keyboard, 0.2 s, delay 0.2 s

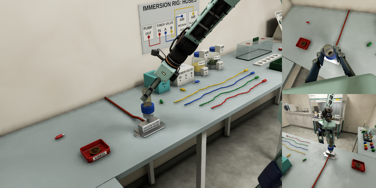R -14 428 897, -58 78 23, 36 0 93, 37. Base. Camera 607, -4 43 90, 100 10 0

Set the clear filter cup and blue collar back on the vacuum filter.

> f9 x4
